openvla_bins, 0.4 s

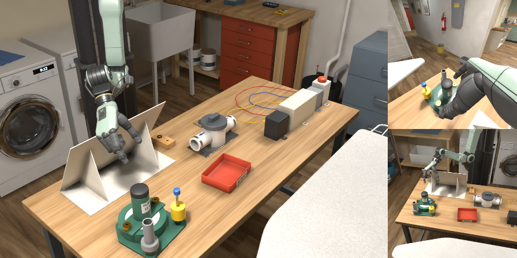R -199 64 1256, 54 77 34, -23 52 -82, 67, tips 19 -3 149, 19 114 150, 8 53 90, -14 49 79. Base. Camera 1819, -1 -85 -53

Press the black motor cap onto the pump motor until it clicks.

done
